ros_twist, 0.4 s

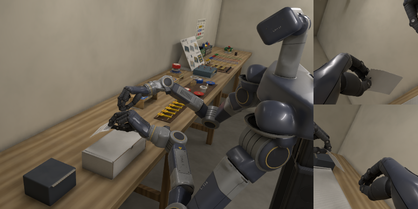R 595 -131 1031, 37 53 -76, 64 45 63, 0, tips 15 41 124, 24 50 125, 6 50 125, -10 41 60, -21 41 54. L 566 46 1041, 91 14 -38, -39 10 -91, 0, tips 15 -42 123, 23 -56 124, 6 -52 126, -10 -42 56, -22 -41 51. Base. Camera 237 868 1495, 19 -91 -38, -97 -24 9

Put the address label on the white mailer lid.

right_twist: {linear: {x: 0.000, y: -0.002, z: 0.000}, angular: {x: 0.00, y: 0.00, z: 0.00}}
right_gripper: {position: 0.000}
right_thumb: {thumb_x: 0.000, thumb_y: 0.000, thumb_z: 0.000}
right_index: {index_x: 0.000, index_y: 0.000, index_z: 0.000}
right_middle: {middle_x: 0.000, middle_y: 0.000, middle_z: 0.000}
right_ring: {ring_x: 0.000, ring_y: 0.000, ring_z: 0.000}
right_little: {little_x: 0.000, little_y: 0.000, little_z: 0.000}
left_twist: {linear: {x: -0.030, y: -0.130, z: -0.018}, angular: {x: -0.05, y: 0.03, z: -0.02}}
left_gripper: {position: 0.000}
left_thumb: {thumb_x: 0.000, thumb_y: 0.000, thumb_z: 0.000}
left_index: {index_x: 0.000, index_y: 0.000, index_z: 0.000}
left_middle: {middle_x: 0.000, middle_y: 0.000, middle_z: 0.000}
left_ring: {ring_x: 0.000, ring_y: 0.000, ring_z: 0.000}
left_little: {little_x: 0.000, little_y: 0.000, little_z: 0.000}
cmd_vel: {linear: {x: 0.000, y: 0.000}, angular: {z: 0.000}}
